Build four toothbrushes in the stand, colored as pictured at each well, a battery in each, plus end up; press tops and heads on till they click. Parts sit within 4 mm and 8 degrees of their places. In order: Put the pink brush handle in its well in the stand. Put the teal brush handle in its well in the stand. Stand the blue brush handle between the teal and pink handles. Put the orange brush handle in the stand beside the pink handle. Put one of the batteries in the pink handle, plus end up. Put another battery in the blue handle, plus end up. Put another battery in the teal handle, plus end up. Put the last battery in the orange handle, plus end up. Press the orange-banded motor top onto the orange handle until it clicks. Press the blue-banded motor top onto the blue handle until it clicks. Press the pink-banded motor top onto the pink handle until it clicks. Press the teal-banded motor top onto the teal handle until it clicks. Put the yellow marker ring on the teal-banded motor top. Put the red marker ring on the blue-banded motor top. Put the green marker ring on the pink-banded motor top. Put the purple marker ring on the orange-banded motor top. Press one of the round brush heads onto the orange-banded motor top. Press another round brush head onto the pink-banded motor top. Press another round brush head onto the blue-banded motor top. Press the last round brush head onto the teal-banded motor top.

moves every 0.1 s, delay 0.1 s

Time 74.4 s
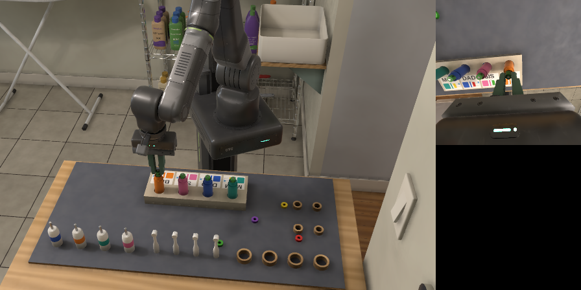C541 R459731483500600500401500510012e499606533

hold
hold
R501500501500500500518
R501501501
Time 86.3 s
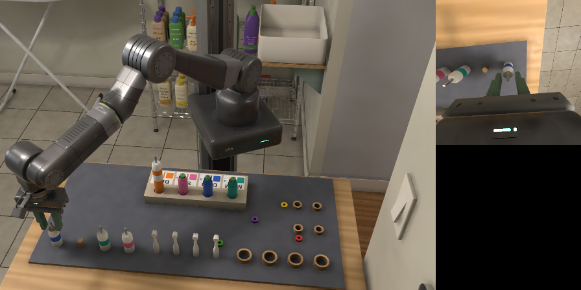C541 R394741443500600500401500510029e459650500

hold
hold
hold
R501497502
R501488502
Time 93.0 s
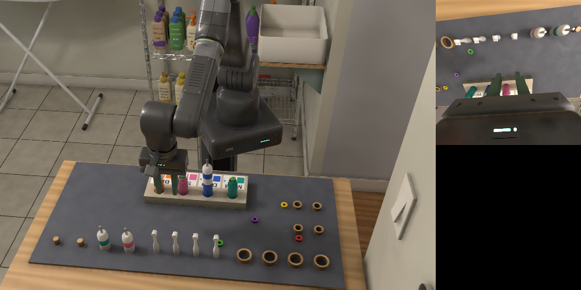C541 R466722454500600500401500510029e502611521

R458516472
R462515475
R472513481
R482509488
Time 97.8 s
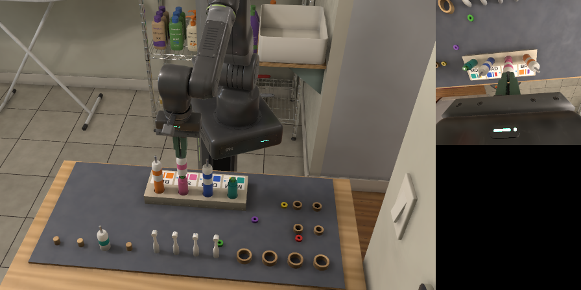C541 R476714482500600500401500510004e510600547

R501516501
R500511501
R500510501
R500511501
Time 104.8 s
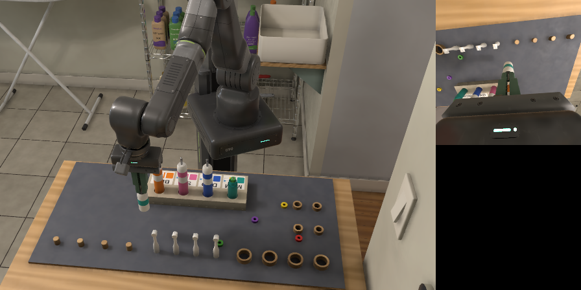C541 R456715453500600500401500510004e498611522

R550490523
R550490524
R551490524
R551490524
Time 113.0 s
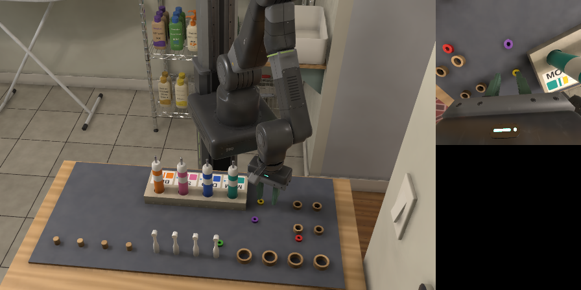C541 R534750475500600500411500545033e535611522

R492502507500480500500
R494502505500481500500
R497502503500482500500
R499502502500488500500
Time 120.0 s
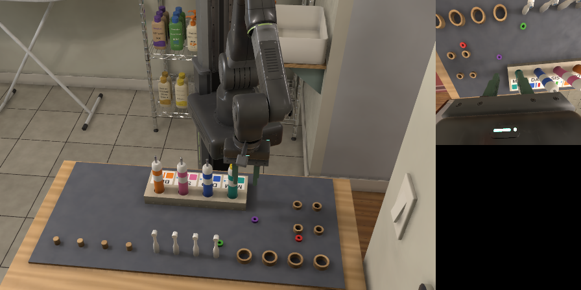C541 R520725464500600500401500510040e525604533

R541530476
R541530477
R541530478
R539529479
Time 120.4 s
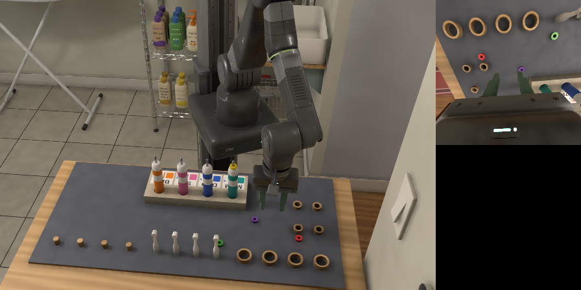C541 R538738454499600500401499511040e535613518

R535526480
R525521486
R515515492
R506507497
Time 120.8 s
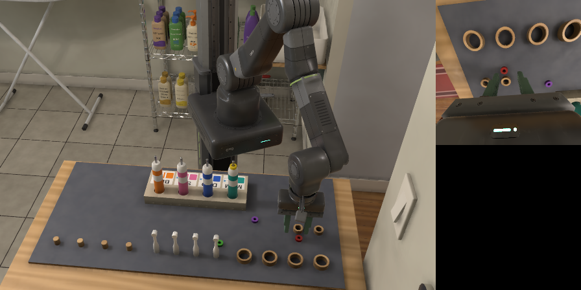C541 R552749445499600500401499510040e544623508

hold
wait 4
R499499501
hold
hold
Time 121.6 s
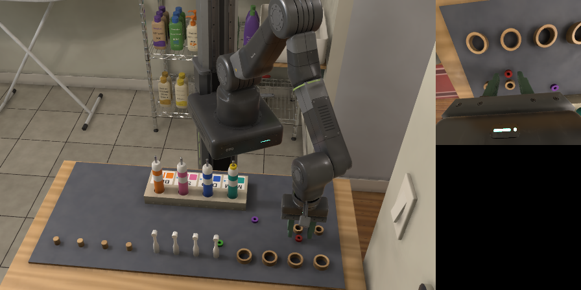C541 R554751444500600500401500510040e545624507

hold
R500505502
R500510502
R499510501
R499506501
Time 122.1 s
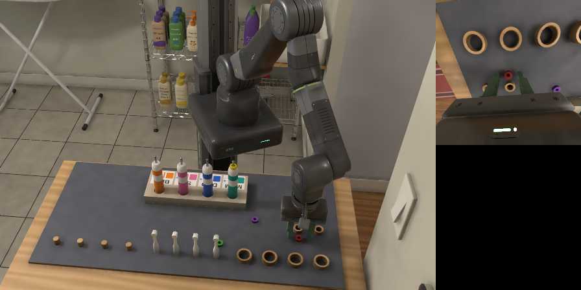C541 R554754445500600500401500510040e546625506

R500502501
R500500501
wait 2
R500499500500500500460
hold
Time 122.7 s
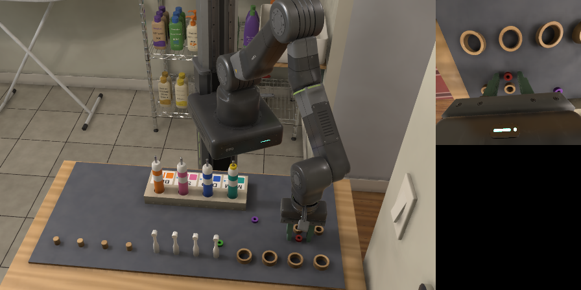C541 R554755445500600500401500510040e546626505

hold
hold
hold
hold
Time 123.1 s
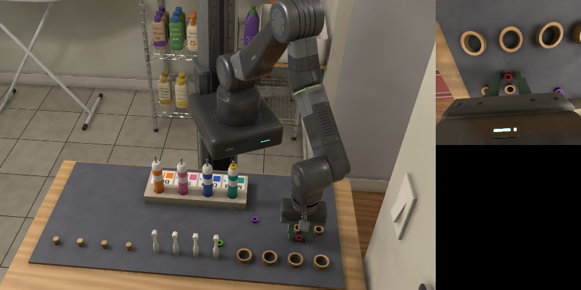C541 R554755445500600500401500510023e546626505

hold
hold
R499494502
R497485502
R491473506
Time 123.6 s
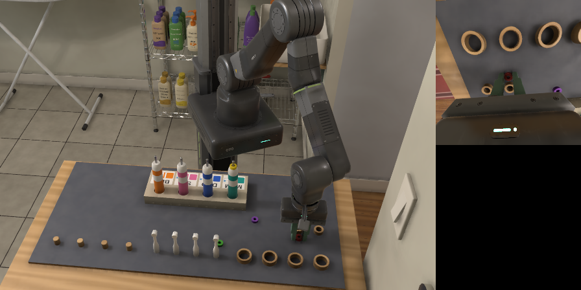C541 R553752445500600500401500510018e545625506

R483464511
R474460515
R467462519
R463467522
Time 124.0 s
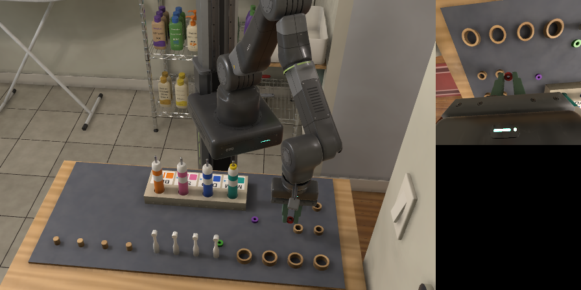C541 R543737451500600500401500510018e537614517

R461471523
R459474524
R458475525
R458477525
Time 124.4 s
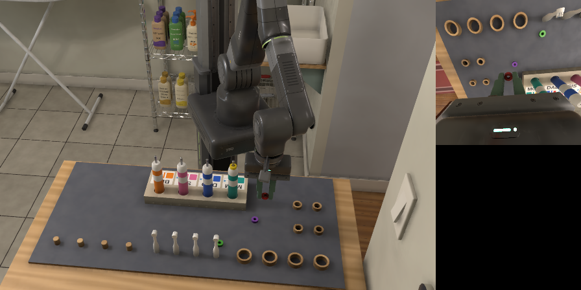C541 R529727459500600500401500510018e529608527

R458478526
R457479526
R457479526
R458480524
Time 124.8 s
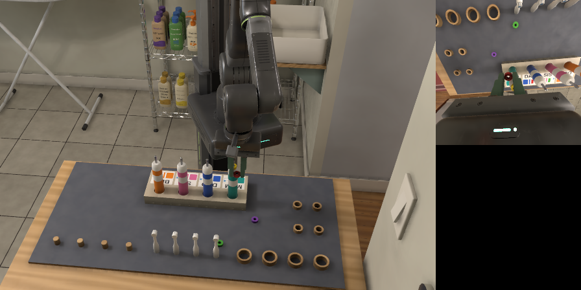C541 R508717471500600500401500510018e519601543

R461482523
R468487519
R478492514
R488496508
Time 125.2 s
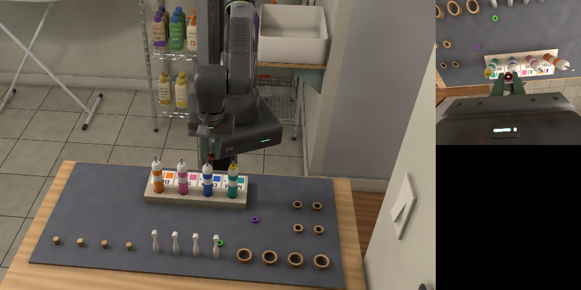C541 R495711479500600500401500510018e516599550

R495499503
hold
hold
hold
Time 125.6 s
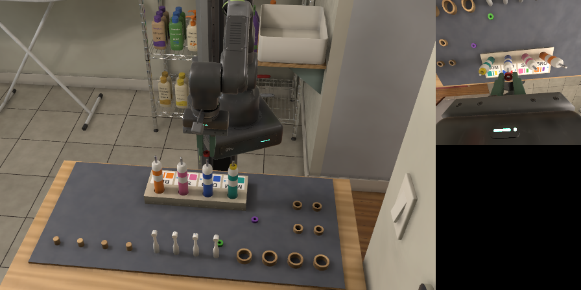C541 R493711480500600500401500510018e515598552

hold
hold
R501500500
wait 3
R501504500
R501509500
R501516500
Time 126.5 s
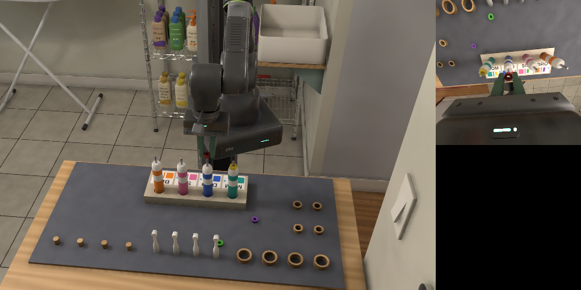C541 R493713479500600500401500510018e515599550

R501520501
R500517501
R500511501
hold
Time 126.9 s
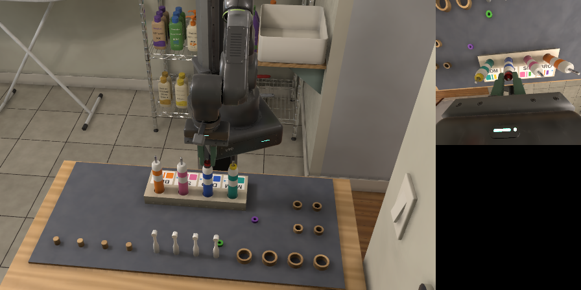C541 R493720479500600500401500510018e515600545

hold
hold
R500501500500500500522
R500502500
hold
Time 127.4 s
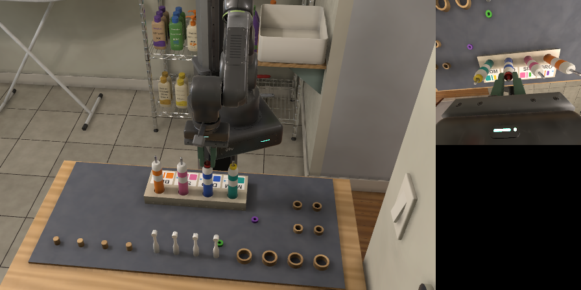C541 R493720479500600500401500510018e515600545

hold
hold
R501500499
R500499490
R500500478
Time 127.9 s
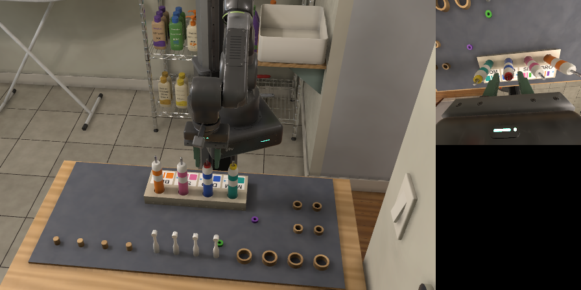C541 R493720479500600500401500510040e515600544

R502505464
R505511453
R509519450
R512526453
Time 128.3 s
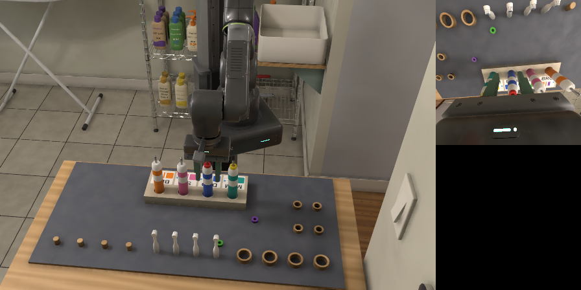C541 R494723465500600500401500510040e515604532

R514532459
R513537464
R510541473
R507541482
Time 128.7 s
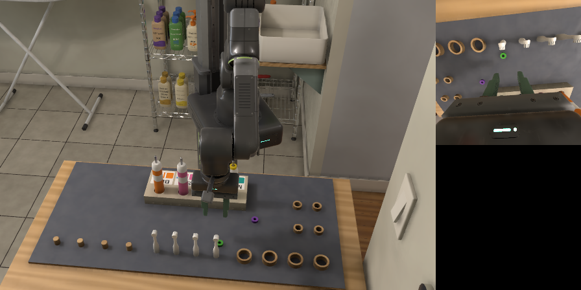C541 R499736446500600501401500510040e516615513

R504532491
R502521497
R501510501
R500503502
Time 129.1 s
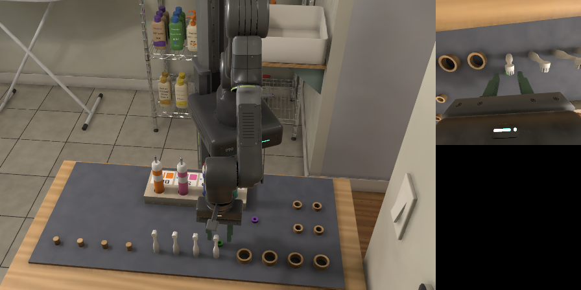C541 R501750441500600500401500510040e517624502

hold
hold
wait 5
R500504501
R500509501
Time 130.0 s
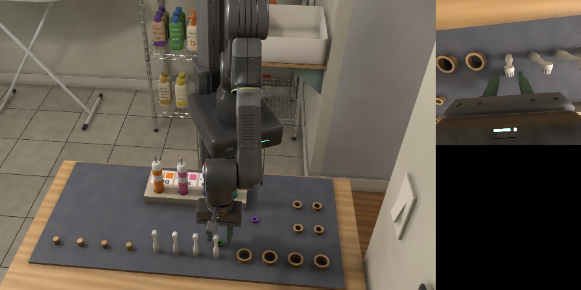C541 R501751441500600500401500510040e517624501

R501510501
R501507502
hold
R500500501
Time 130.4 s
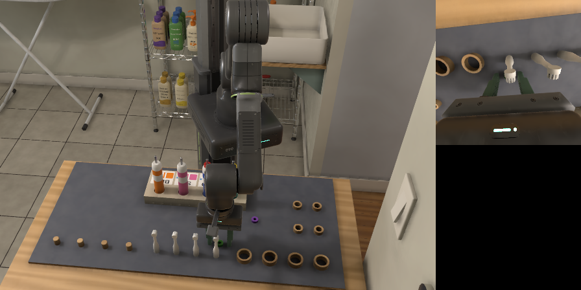C541 R501755441500600500401500510040e517626499

hold
hold
R500499501500500500460
hold
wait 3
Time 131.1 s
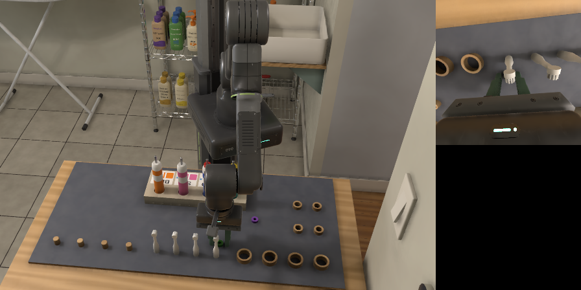C541 R501755441500600500401500510019e517626499

hold
R500497501
R500488502
R498476505
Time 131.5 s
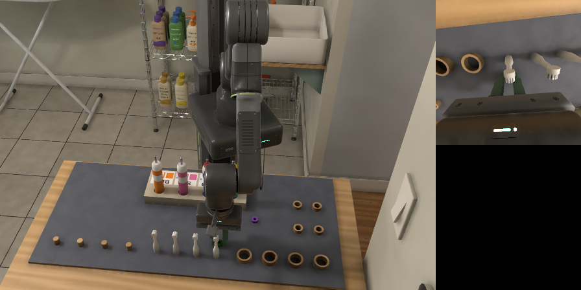C541 R501754441500600500401500510018e517626499

R494463512
R489455520
R484455528
R480458533
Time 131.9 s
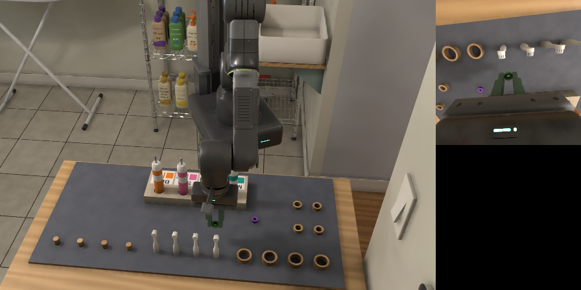C541 R497736448500600500401500510018e515614514

R477463537
R476466539
R476468541
R475470542
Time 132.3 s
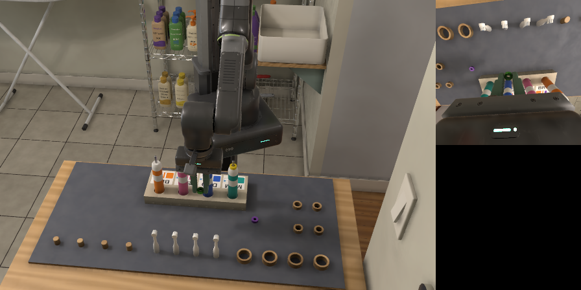C541 R486721464500600500401500510018e512605532

R476472540
R478475537
R483483528
R489490519
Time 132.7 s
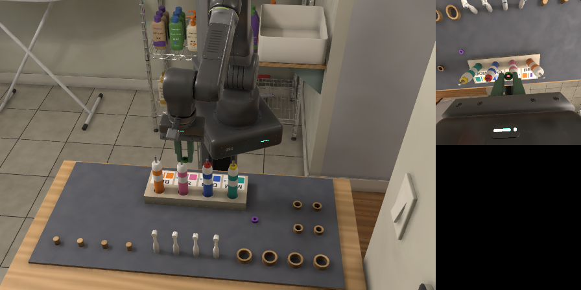C541 R478712478500600500401500510018e511600545

R495496508
R499499503
hold
hold
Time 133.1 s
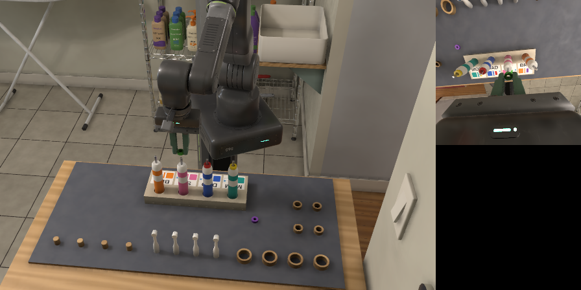C541 R476711482500600500401500510018e511599549

hold
hold
hold
R501500500
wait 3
R500504501
R501509501
R501516501
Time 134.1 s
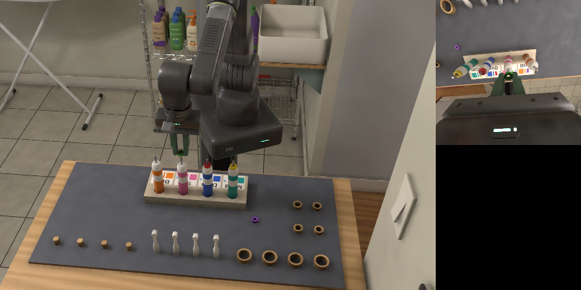C541 R476712482500600500401500510018e510599549

R501521501
R500518500
R500511500
R501504501
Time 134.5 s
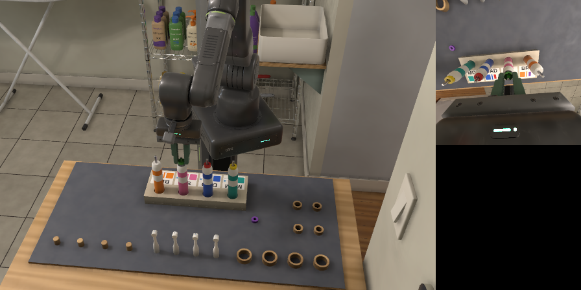C541 R476720481500600500401500510018e509601543

hold
hold
hold
R500500500500500500522
R500501500
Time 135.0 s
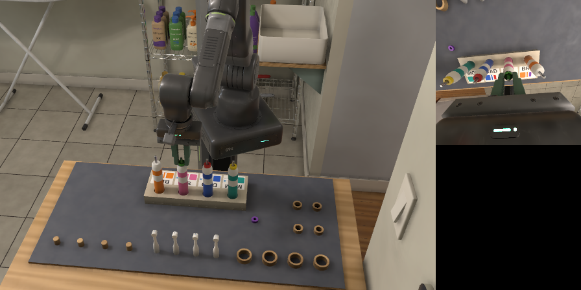C541 R476720482500600500401500510018e509601543

hold
R501500501
hold
R501499499
R501497490
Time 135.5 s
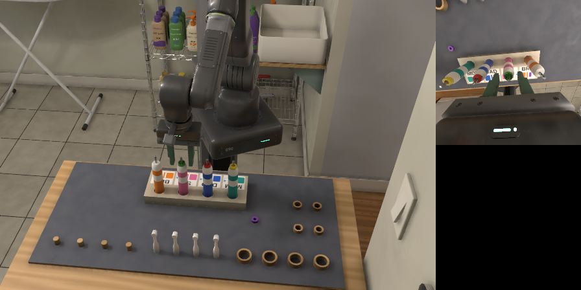C541 R476721481500600500401500510040e509601543

R504497479
R515503470
R528511468
R539520476
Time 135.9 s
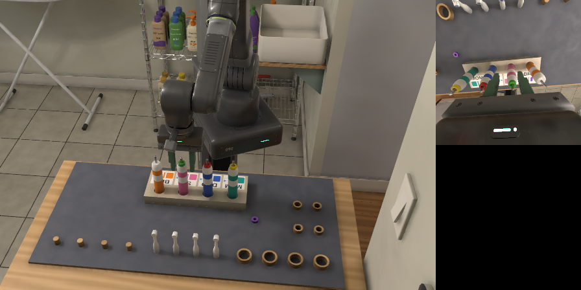C541 R480721472500600501401500510040e510604535

R546526486
R549529492
R549530493
R548531494
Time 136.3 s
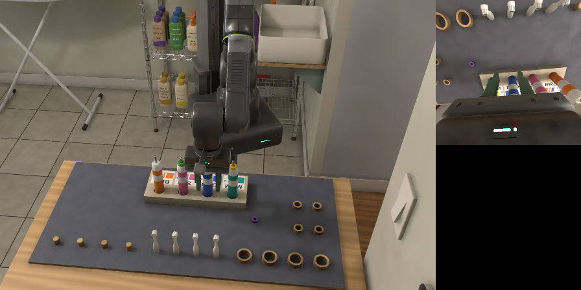C541 R496731465499600501401499510040e515607528

R548530494
R546529494499500499500
R541527495
R530522497
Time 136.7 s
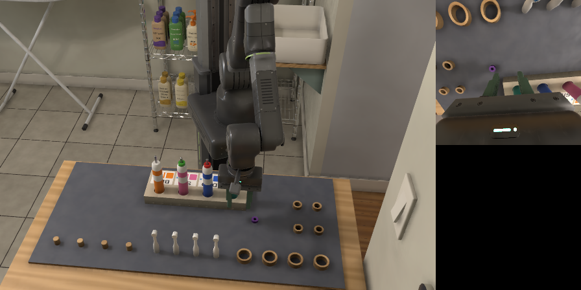C541 R517744462500600500401499510040e525612518

R518515498
R508507500
hold
hold
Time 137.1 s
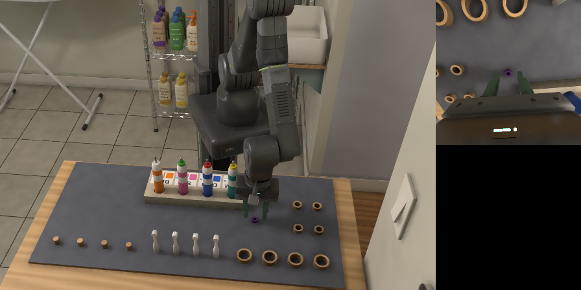C541 R526751461500600500401500510040e531616513

hold
hold
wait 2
R499499501
hold
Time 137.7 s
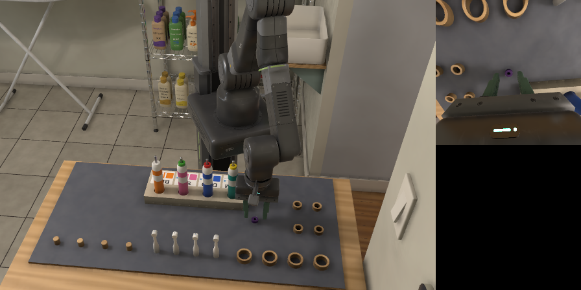C541 R526751461500600500401500511040e531616513

hold
hold
R500505501
R500510501
R500511501
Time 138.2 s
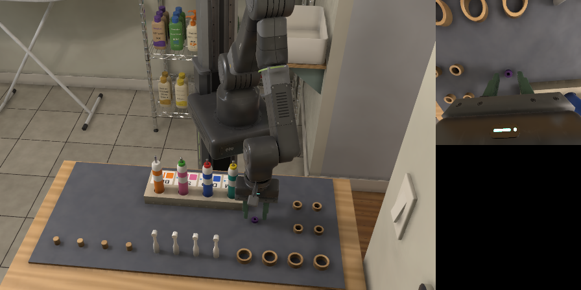C541 R526752461500600500401500511040e531616512

R500507501
hold
hold
hold
R500499501500500500460
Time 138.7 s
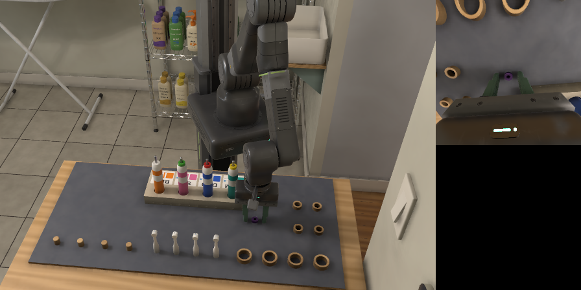C541 R526755461500600500401500510040e531618510

hold
hold
hold
hold
hold
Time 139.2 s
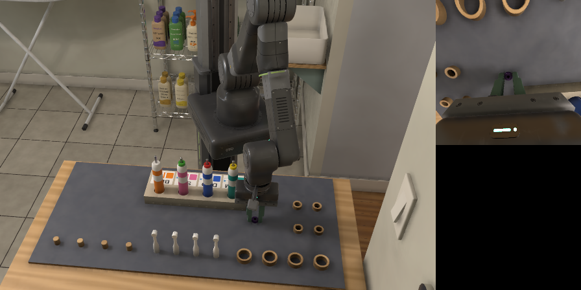C541 R526755461500600500401500510018e531618510

R499494501
R498483501
R495468503
R490455505
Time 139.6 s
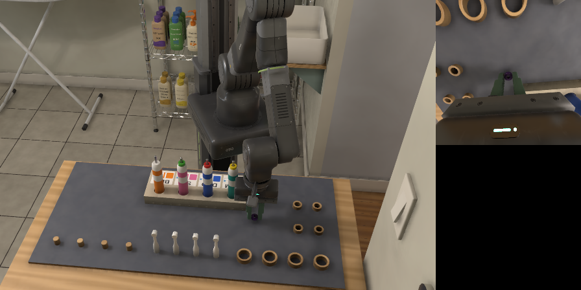C541 R525750461500600500401500510018e531616512

R482449507
R474451509
R466456512
R460462514
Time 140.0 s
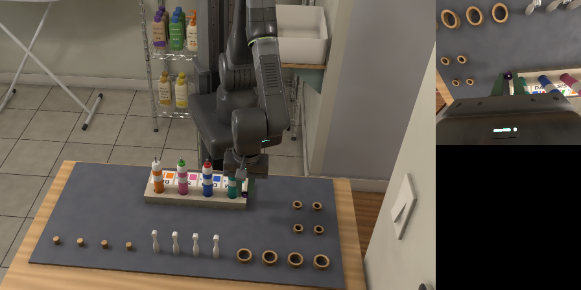C541 R514728465501600500401501510018e522605531

R455469516
R451475517
R449480517
R448483518
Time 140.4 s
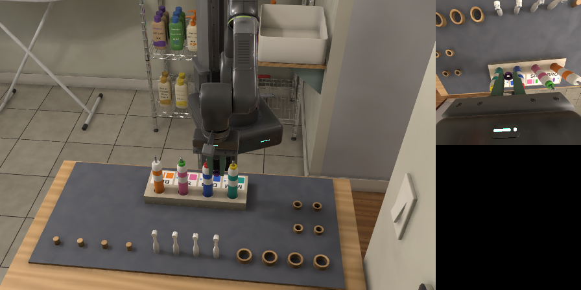C541 R497718471501600500401501510018e516602540

R447486518
R447487518
R448489518
R451491517
